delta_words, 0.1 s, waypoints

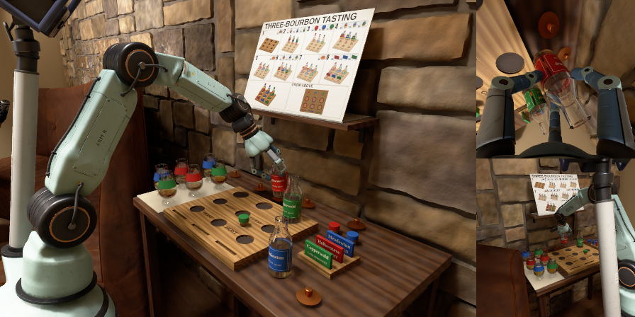R 123 356 1014, 55 83 -2, 83 -55 -6, 50, tips 0 -31 145, 32 17 146, -28 14 146. Base. Camera 486, 0 29 96, 100 1 0

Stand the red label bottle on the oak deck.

R left 81 up 7 away 44 cw 12 tipleft 3 close 15t500506498i482495495m517497495 B500500500
